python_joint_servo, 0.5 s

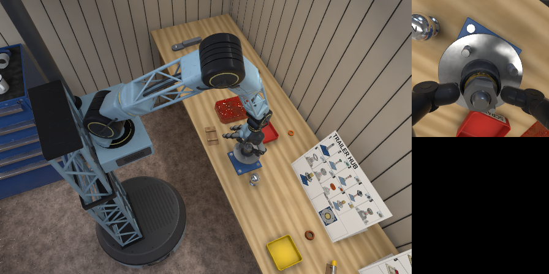R joints 36 47 22 115 -39 26 -97, 613 -183 991, -1 0 -100, -38 93 0, 48, tips 0 -37 158, 30 125 157, 0 35 160, -30 124 157. Torso joints 718. Base. Camera 73 -709 2212, 26 46 -85, 89 -45 3
arm.servo_j([0.627, 0.821, 0.380, 2.000, -0.673, 0.458, -1.697])
arm.gripper.move(0.048)
arm.move_thumb(0.000, -0.037, 0.158)
arm.move_index(0.030, 0.125, 0.157)
arm.move_middle(0.000, 0.035, 0.160)
arm.move_ring(-0.030, 0.124, 0.157)
torso.move(0.718)
base.move(0.000, 0.000, 0.000)

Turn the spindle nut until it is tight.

arm.servo_j([0.803, 0.890, 0.601, 2.003, -0.968, 0.562, -2.493])
arm.move_index(0.030, 0.124, 0.157)
